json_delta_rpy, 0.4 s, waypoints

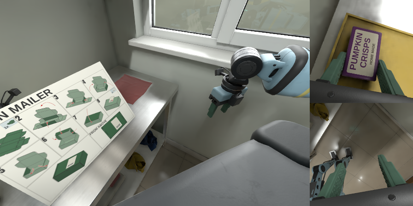R 346 -386 1023, 0 1 -100, 0 -100 -1, 60. L 704 331 926, 40 -46 -79, -76 -65 0, 56. Base. Head -22 45. Camera 146 -31 1393, 65 -27 -71, -38 -93 0

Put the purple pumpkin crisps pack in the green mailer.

{"right": {"position": {"x": 0.0, "y": 0.1, "z": 0.1}}, "left": {"position": {"x": -0.9, "y": 0.7, "z": 11.6}, "rotation": {"roll": 0.1, "pitch": -0.1, "yaw": 0.1}, "grip": 0.43}, "base": {"forward": 0.0, "left": 0.1, "turn_left": 0.0}}
